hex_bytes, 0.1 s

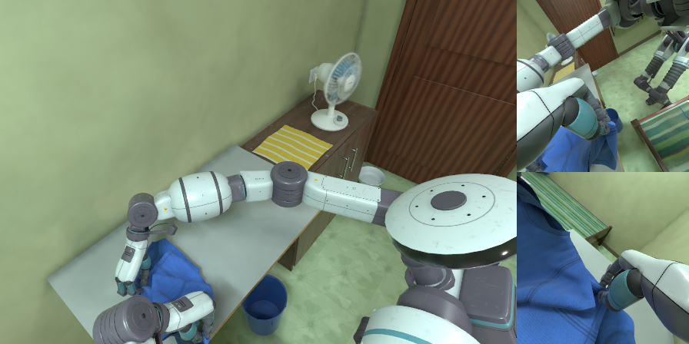R -364 906 458, 1 100 2, -45 2 -90, 2, tips 22 55 150, 29 78 153, 6 77 154. L -140 804 282, 7 100 -6, -63 0 -78, 0, tips 20 -45 154, 30 -62 155, 7 -60 155. Camera 970, 0 69 73, 100 0 0

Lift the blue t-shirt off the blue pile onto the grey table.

7ED80B7BA7DF7FD81AFFF8008008008008008008008008008018028008008007FFFEC800800800800800800800800800
